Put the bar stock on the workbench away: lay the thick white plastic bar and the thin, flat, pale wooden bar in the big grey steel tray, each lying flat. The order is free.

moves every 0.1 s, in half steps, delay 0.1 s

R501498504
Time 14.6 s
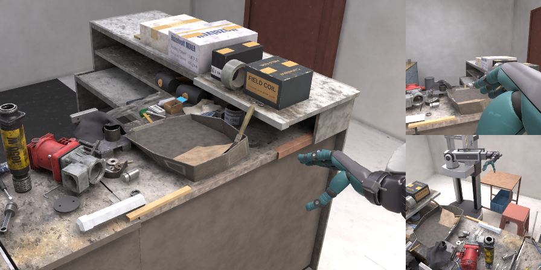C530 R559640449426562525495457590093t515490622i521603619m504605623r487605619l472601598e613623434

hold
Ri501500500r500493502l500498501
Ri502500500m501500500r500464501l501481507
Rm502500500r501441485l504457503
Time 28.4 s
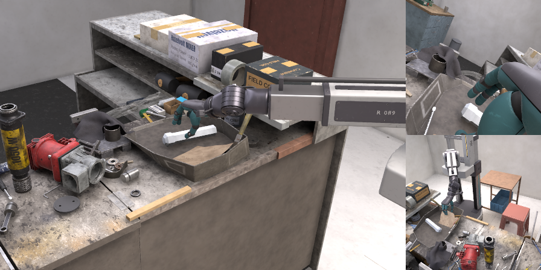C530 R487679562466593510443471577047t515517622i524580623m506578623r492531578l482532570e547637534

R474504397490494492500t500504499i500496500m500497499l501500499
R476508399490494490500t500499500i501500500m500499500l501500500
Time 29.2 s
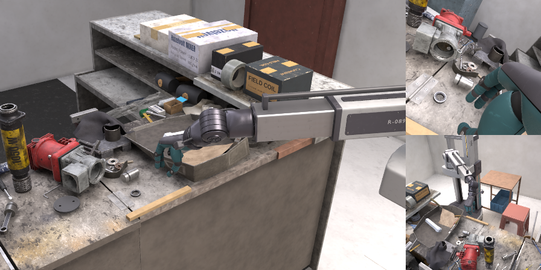C530 R478690519480598494435492575031t516526621i523572623m506572622r491531577l482532569e532641507

R493548485t500497501
R497530496i500501500
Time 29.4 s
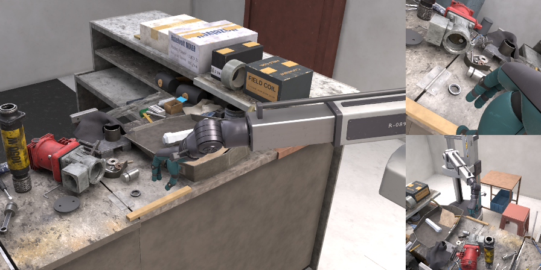C530 R477696515482598492434494575037t515521622i524573623m506573623r491531578l481532571e531646505

R500514500
hold
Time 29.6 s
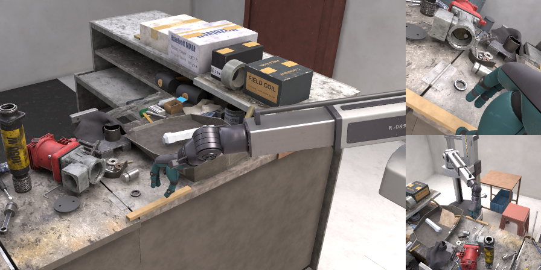C530 R477699515482598492434494575038t515521622i524574623m506574623r492531578l482532571e531648505

hold
R496520503
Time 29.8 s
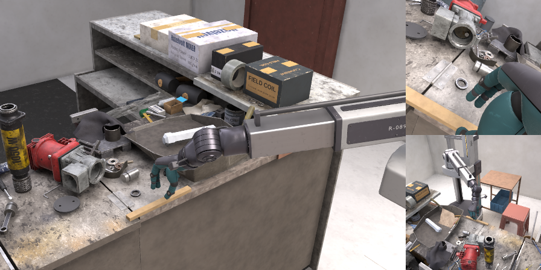C530 R477699515482598492434494575039t515521622i524574623m506574623r492531578l482532571e531648505

R494542501500500498500t500503500i500498500m500499500
R494546501t500503499i500499500m500499500
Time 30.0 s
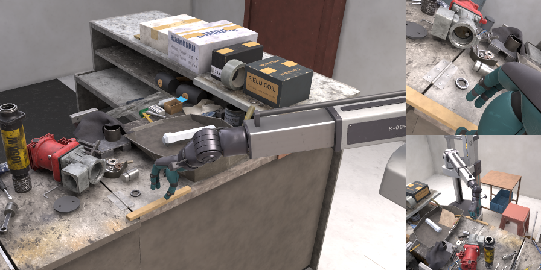C530 R476702515482598492434494575039t515521622i524574623m506574623r492531578l482532571e530651505

R498538500t500509498i500496499m500497499r500500498l501500499
R500520502t500502500i500498500m500498500r500500499l500501500
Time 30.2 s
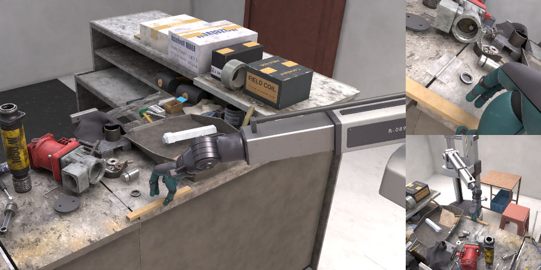C530 R476707515483598492434495575035t515523622i524573623m506573623r492531578l482532571e530655505

Rt500505499i500497500l501500500
Rt500497501i500502501m500501501l500501501
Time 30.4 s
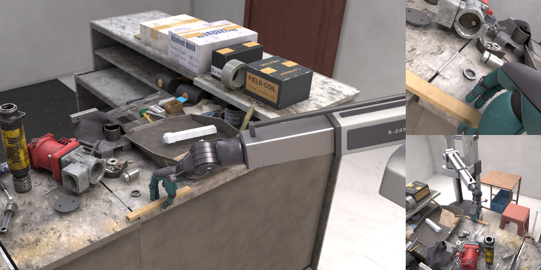C530 R476709515483598492434495575030t515526621i524571623m506571622r492531578l482532570e530656505

Rt500501500i500498500m500497500
Rt500502501i500495500m500496500
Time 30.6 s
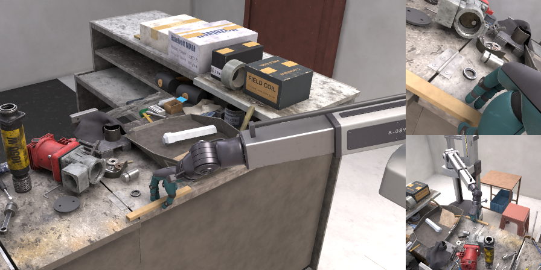C530 R476709515483598492434495575030t515526621i524571623m506572623r492531578l482532570e530656505

Ri500493500m500495500
Rt500504500i500494500m500496500
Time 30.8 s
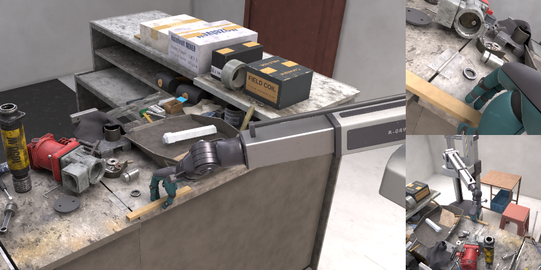C530 R476709515483598492434495575026t515527622i524568623m506569623r492531578l481532570e530656505

Rt500504500i500494499m500496500
Rt500504500i500494499m500495500
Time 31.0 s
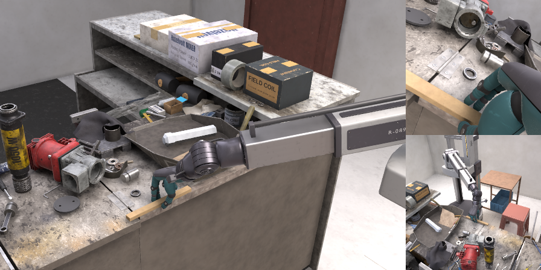C530 R476709515483598492434495575021t515529622i524564623m506566623r492531578l481532570e530656505

Rt500504500i500497500
Rt500503499i499500500m500499500
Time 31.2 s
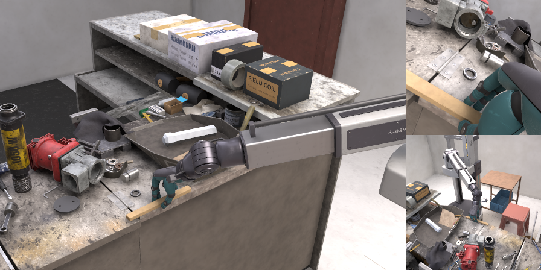C530 R476709515483598492434495575019t515530622i524562623m506564623r492531578l481532570e530656505

Rt501510496i499496499m500497498r500499498l501499498
Rt501516494i498492498m500494497r500499496l502499496
